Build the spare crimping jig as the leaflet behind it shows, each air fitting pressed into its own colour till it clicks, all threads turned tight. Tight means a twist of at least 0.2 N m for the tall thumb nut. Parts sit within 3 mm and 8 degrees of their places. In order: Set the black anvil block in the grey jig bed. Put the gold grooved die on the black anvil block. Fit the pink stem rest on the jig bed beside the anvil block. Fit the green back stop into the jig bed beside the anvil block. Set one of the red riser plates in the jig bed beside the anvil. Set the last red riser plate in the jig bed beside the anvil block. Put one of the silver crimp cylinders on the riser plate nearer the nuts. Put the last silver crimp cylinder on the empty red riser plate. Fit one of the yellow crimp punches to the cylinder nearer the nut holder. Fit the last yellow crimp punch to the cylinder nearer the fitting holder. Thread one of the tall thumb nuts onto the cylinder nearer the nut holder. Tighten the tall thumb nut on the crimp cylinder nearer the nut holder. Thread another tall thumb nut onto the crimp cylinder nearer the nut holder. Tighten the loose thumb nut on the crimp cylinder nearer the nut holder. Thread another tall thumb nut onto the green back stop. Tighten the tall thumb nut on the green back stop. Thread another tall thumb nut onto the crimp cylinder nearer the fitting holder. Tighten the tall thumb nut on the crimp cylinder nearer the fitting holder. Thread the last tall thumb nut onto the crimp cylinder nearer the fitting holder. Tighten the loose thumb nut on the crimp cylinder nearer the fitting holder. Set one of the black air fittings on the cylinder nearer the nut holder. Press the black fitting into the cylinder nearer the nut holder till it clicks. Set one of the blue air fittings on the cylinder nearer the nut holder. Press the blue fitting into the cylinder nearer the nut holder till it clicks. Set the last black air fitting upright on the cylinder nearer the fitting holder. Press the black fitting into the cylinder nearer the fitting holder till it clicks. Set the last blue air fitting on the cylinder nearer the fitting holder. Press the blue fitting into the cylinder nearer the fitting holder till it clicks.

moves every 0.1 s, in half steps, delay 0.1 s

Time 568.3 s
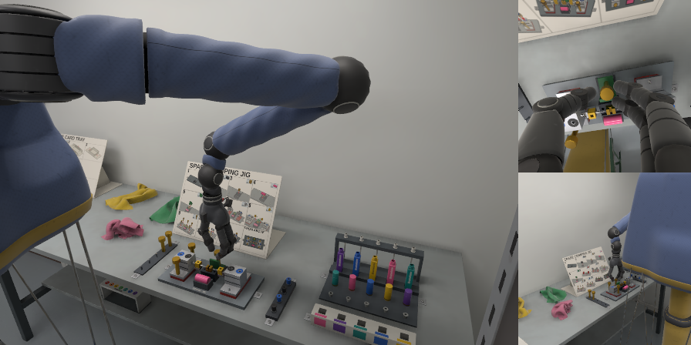C522 R459662481499600498583500444027t500474676i515524678m485524678e541523435

R498496497500400500500
R498496497500420500500
R498498497500460500500
R497498500500490500500
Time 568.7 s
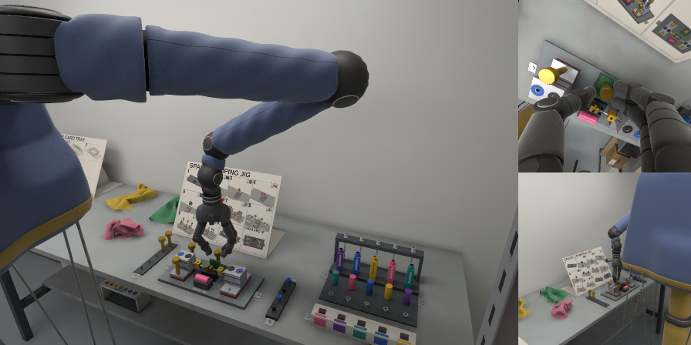C522 R459662481499600498600501503027t500474676i515524678m485524678e540520437

hold
hold
R496498498500502500500t500505500i500496500m500496500
R496496498500504500500
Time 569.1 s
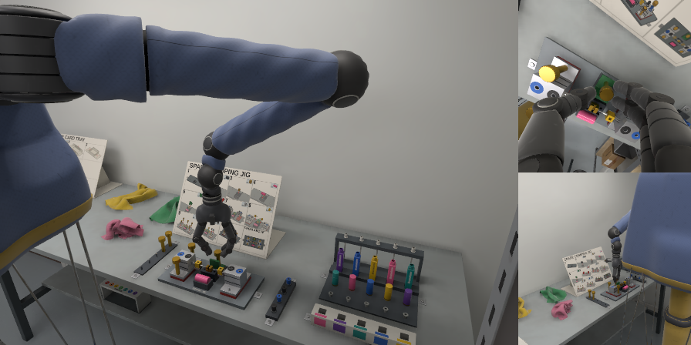C522 R459662481499600498600501504027t500474676i515524678m485524678e540520437

R496496498500508500500i500496500
R497498500500516500500t500505500i500496500m500496500
R497498500500536500500t500504500i500496500m500501500e504500492
R497498500502558499500t500504500i500496500
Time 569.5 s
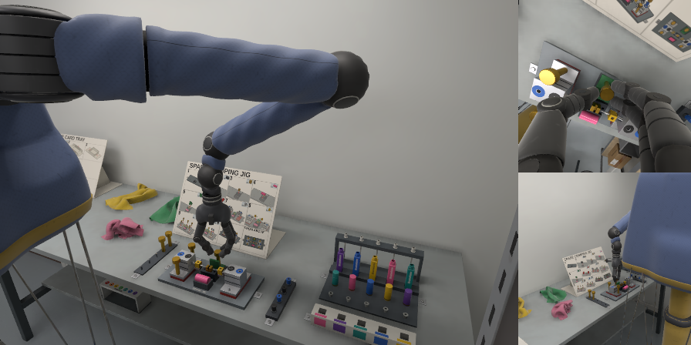C522 R459662481499600498600501495017t500480676i515519678m485521678e540521437

R497498500500578497500t500501500i500501500m500499500
R497498500499594498500t500510496i500493497m500490497
R498498501500600500500t500520491i500485494m500483494e505512484
R500498500500602500500t500527486i500478490m500478491
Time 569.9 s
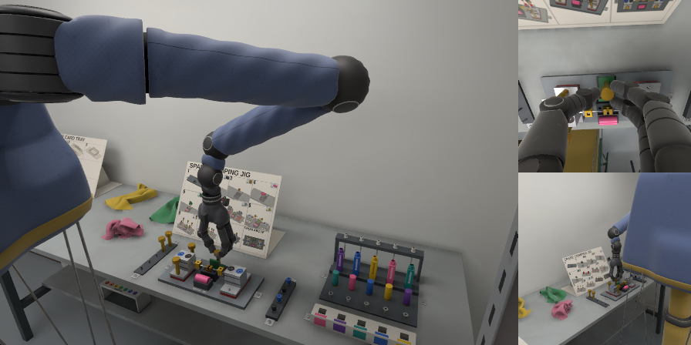C522 R459662482499600498580499440014t500483676i515518678m485520678e540523436

R499496498500600500500m500480492
R499496498500600500500i500478491m500480492e502512483
R499496498499600498500i500479491
R499496498499602498500
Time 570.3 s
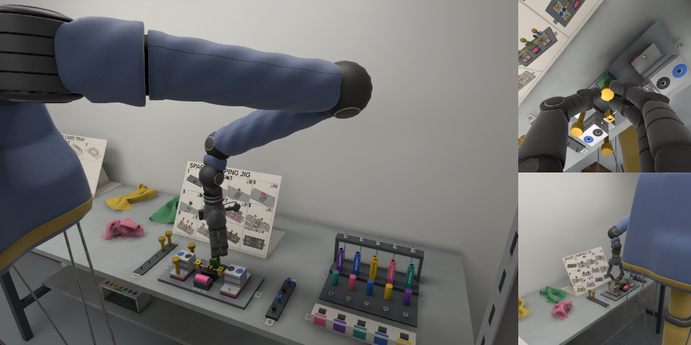C522 R460662482499600499520499402011t500484676i515517677m485518677e541525433

R498496497500600500500
R498496497502602499500e504514479
R498496497500600500500
R496496498500602500500e501506489
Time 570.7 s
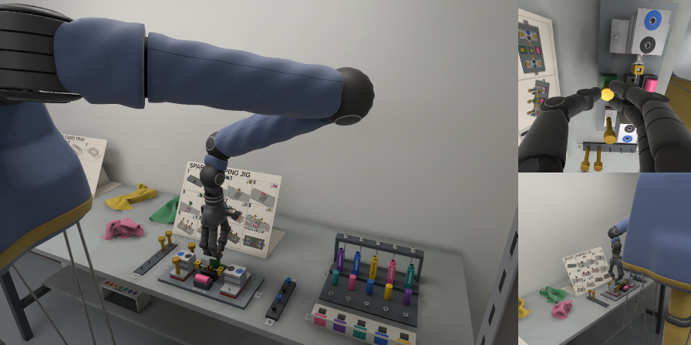C522 R460662482500600499449499414011t500484676i515517677m485518677e541528430

R496496498500600500500
R494496499499600498500
R496496501499602498500
R496496501500600500500e502512483
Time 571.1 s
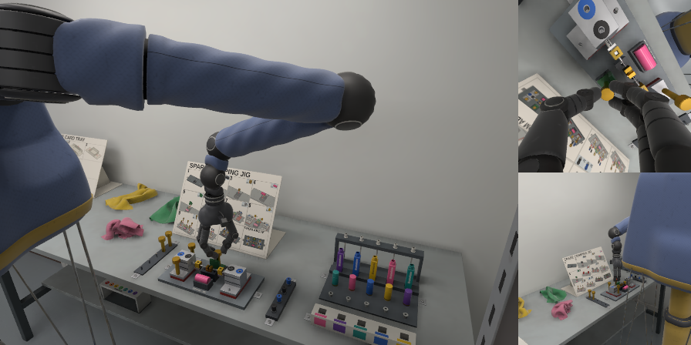C522 R461662481500600498405499469011t500484676i515517677m485518677e542530428

R496494501502602499500
R496494501502602499500
R496496501500602500500e502508486
R497496502500600500500
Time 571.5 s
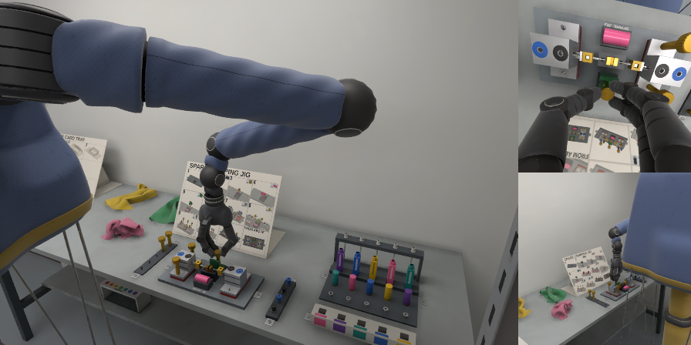C522 R460662480499600498409500541011t500484676i515517677m485518677e542534426

R497494502502600499500
R497494502502602499500e502508486
R498496501500604500500
R498496501500600500500
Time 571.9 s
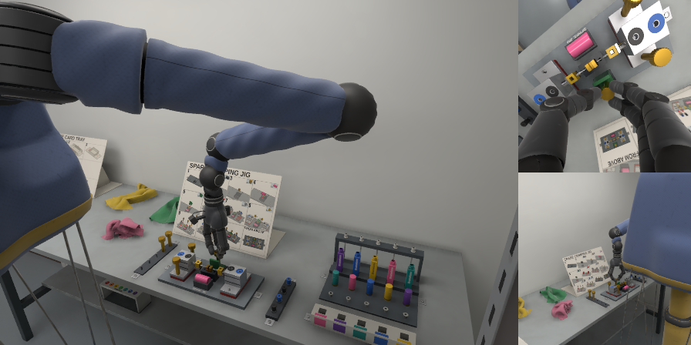C522 R460662480499600498459501591011t500484676i515517677m485518677e542535424

R498494501500600497500
R501494502500598497500i500484493m500478492e501504492
R503494500500600497500
R506494501500590500500
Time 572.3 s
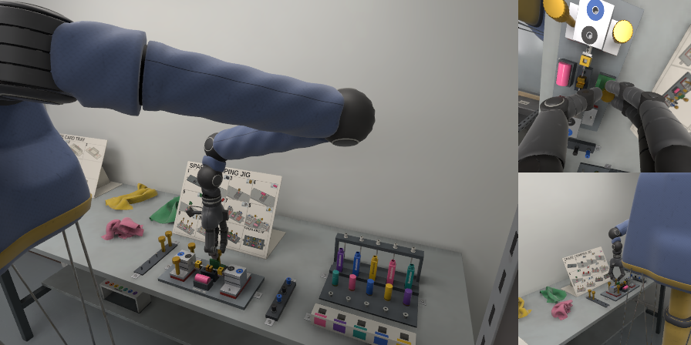C522 R458663480499600498527502596008t500485675i515509676m485521678e541538423

R507494500500554500500
hold
hold
Rt500522489m500477491
